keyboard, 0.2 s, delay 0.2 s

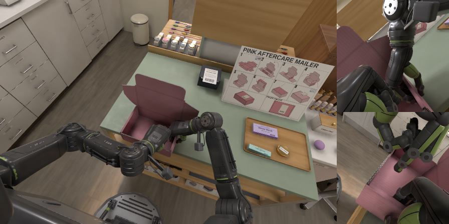R 69 690 299, -4 100 -7, -95 -1 31, 5, tips 15 38 123, 21 57 125, 5 57 124, -12 58 120, -27 56 109. L 20 612 268, 17 95 28, -48 32 -81, 0, tips 21 -44 80, 17 -48 125, 6 -43 75, -10 -41 66, -22 -39 60. Base. Camera 1580, 5 83 55, 100 -5 0

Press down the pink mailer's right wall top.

R> x5 L> d1 s1
